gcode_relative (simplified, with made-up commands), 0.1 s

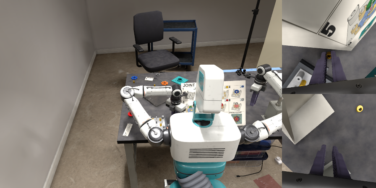R 400 -431 103, 0 0 -100, 69 -72 0, 18. L 323 103 23, 0 0 -100, -70 -71 1, 13. Base. Camera -707 252 990, 82 6 -57, 3 -100 -6

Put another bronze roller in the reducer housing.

T2 G91 G1 X0.0 Y0.0 Z5.5 A0.0 B0.0 C0.0 S0.4
